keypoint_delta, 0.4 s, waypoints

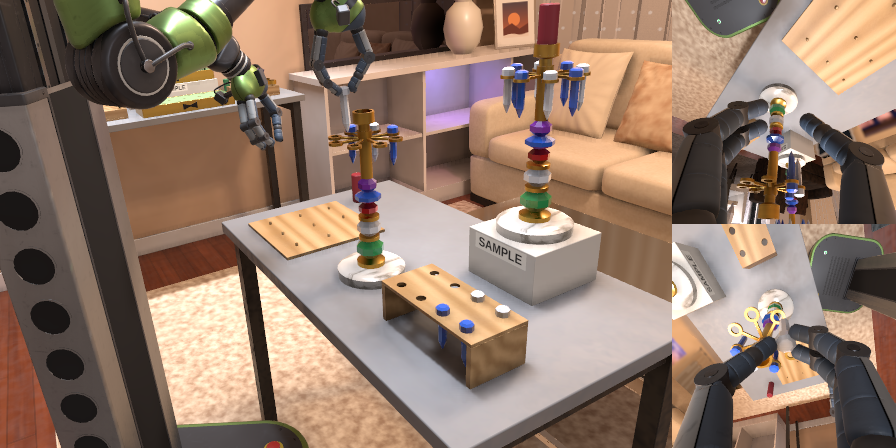R 3 147 964, 2 100 0, -98 2 -21, 12, tips 0 -15 145, 12 14 147, -12 14 146. L -153 269 1127, 31 94 -14, 43 0 90, 31, tips 0 25 145, 12 -24 147, -12 -24 147. Base. Camera 538, -3 39 92, 100 7 0

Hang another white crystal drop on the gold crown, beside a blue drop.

R478511583488500498513499501t500509496i500491497m500493497 L500500501499501495503500503t500499500i500500500m500500500
